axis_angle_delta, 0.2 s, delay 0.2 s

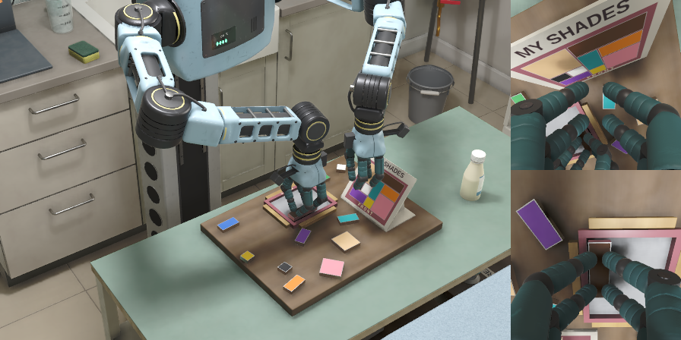R 441 -103 53, 0 0 -100, -99 13 0, 4, tips 19 -7 131, 19 14 131, -19 14 131, -19 -7 131. L 517 -2 117, 0 1 -100, 86 -52 0, 12, tips 19 14 131, 19 -14 131, -19 -14 131, -19 15 131. Base. Camera 1294 -1113 1154, -56 56 -61, 71 71 0

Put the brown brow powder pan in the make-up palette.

right position: 0.3 -0.3 -0.5; rotation: 0.29 -0.80 -0.52 0.1; gripper: 0.0; thumb: 0.0 0.8 -0.4; index: 0.0 -1.5 -0.6; middle: 0.0 -1.4 -0.6; ring: 0.0 1.3 -0.6
left position: 0.0 0.0 0.0; gripper: 1.3; thumb: 0.0 0.0 0.0; index: 0.0 0.0 0.0; middle: 0.0 0.0 0.0; ring: 0.0 0.0 0.0
base: 0.0 0.0 0.0
